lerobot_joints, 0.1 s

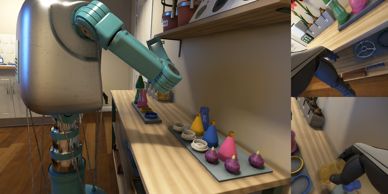R joints 51 31 -44 120 29 -100 50, 494 -152 235, 0 0 -100, 100 4 0, 41, tips 15 18 124, 21 73 125, 4 74 125. L joints -25 47 -12 127 6 -52 44, 311 302 17, 0 0 -100, -100 0 0, 96, tips 15 12 123, 21 -106 124, 4 -106 125. Torso joints 333. Base. Camera -186 -795 368, 63 74 -24, 77 -64 5
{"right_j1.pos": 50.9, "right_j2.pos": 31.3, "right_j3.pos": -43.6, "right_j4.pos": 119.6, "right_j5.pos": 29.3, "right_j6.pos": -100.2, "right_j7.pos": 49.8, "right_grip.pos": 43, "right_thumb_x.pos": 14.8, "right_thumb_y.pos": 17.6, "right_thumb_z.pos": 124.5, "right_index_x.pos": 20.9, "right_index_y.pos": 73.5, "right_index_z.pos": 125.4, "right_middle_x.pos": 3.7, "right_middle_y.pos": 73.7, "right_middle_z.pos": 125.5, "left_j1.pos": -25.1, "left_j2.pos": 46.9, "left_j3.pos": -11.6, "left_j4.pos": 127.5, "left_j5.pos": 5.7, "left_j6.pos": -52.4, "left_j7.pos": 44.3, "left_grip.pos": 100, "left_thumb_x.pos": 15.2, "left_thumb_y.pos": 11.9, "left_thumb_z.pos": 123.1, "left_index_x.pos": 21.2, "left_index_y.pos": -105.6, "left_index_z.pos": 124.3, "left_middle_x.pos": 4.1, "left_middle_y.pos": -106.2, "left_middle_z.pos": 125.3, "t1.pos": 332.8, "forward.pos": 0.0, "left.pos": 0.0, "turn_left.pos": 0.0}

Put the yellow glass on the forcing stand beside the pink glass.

{"right_j1.pos": 52.1, "right_j2.pos": 24.0, "right_j3.pos": -48.5, "right_j4.pos": 117.0, "right_j5.pos": 25.3, "right_j6.pos": -100.7, "right_j7.pos": 51.1, "right_grip.pos": 27, "right_thumb_x.pos": 16.2, "right_thumb_y.pos": 38.3, "right_thumb_z.pos": 120.5, "right_index_x.pos": 20.4, "right_index_y.pos": 60.2, "right_index_z.pos": 122.5, "right_middle_x.pos": 4.1, "right_middle_y.pos": 65.4, "right_middle_z.pos": 123.3, "left_j1.pos": -25.2, "left_j2.pos": 47.0, "left_j3.pos": -11.6, "left_j4.pos": 127.5, "left_j5.pos": 5.7, "left_j6.pos": -52.3, "left_j7.pos": 44.4, "left_grip.pos": 100, "left_thumb_x.pos": 15.2, "left_thumb_y.pos": 11.9, "left_thumb_z.pos": 123.1, "left_index_x.pos": 21.2, "left_index_y.pos": -105.6, "left_index_z.pos": 124.3, "left_middle_x.pos": 4.1, "left_middle_y.pos": -106.2, "left_middle_z.pos": 125.3, "t1.pos": 332.8, "forward.pos": 0.0, "left.pos": 0.0, "turn_left.pos": 0.0}
